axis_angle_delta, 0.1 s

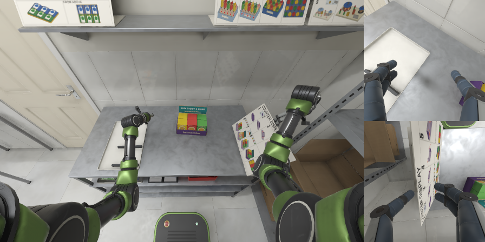R 575 -564 1168, 12 7 -99, -5 100 7, 40, tips 0 -29 146, 12 28 146, -12 28 147. L 706 265 1040, 55 28 -78, 51 -86 6, 109, tips 0 64 146, 12 -63 147, -12 -63 147. Base. Head 0 50. Camera 112 -1 1749, 63 0 -77, 0 -100 0

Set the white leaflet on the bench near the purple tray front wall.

right position: 2.0 -0.2 -1.2; rotation: -0.45 0.80 -0.39 8.7; gripper: 4.0; thumb: 0.0 0.0 0.0; index: 0.0 0.0 0.0; middle: 0.0 0.0 0.0
left position: 1.0 6.2 0.8; rotation: 0.10 -0.08 0.99 5.5; gripper: 10.9; thumb: 0.0 0.0 0.0; index: 0.0 0.0 0.0; middle: 0.0 0.0 0.0
base: 0.0 0.0 0.0
